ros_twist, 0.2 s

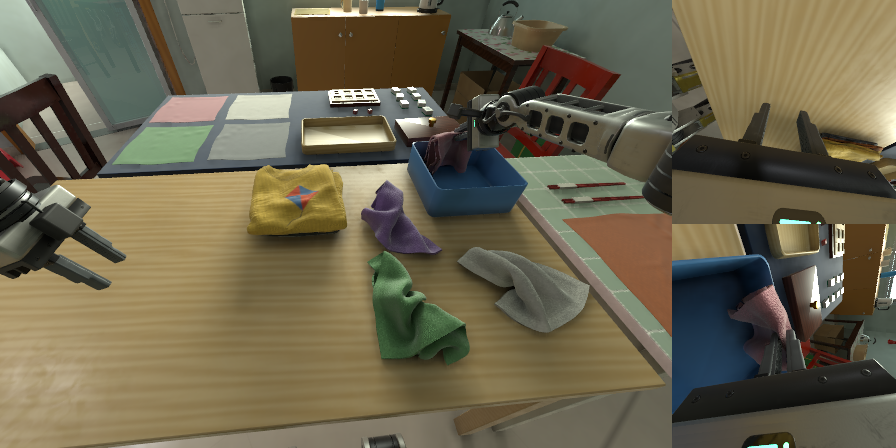R 737 -393 897, 77 -1 -64, 64 -1 77, 8. L 393 316 891, -1 -34 -94, 100 -2 0, 39. Base. Head -6 46. Camera 120 -8 1233, 69 -7 -72, -10 -99 0

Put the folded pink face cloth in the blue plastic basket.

right_twist: {linear: {x: 0.010, y: 0.000, z: -0.033}, angular: {x: 0.00, y: -0.04, z: 0.00}}
right_gripper: {position: 0.004}
left_twist: {linear: {x: 0.000, y: 0.000, z: 0.000}, angular: {x: 0.00, y: 0.00, z: 0.00}}
left_gripper: {position: 0.039}
cmd_vel: {linear: {x: 0.000, y: 0.000}, angular: {z: 0.00}}
head: {pan: 0.00, tilt: 0.00}
